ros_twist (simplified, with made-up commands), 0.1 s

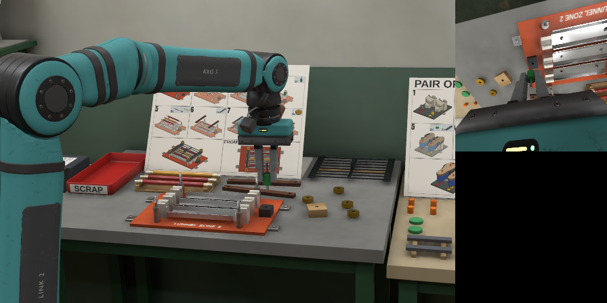R 692 -95 98, 0 -1 -100, -34 94 -1, 16. Camera -598 -880 598, 79 54 -28, 55 -83 -4

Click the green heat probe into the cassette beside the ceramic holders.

twist: {linear: {x: 0.001, y: 0.005, z: -0.011}, angular: {x: 0.00, y: 0.00, z: 0.00}}
gripper: {position: 0.000}
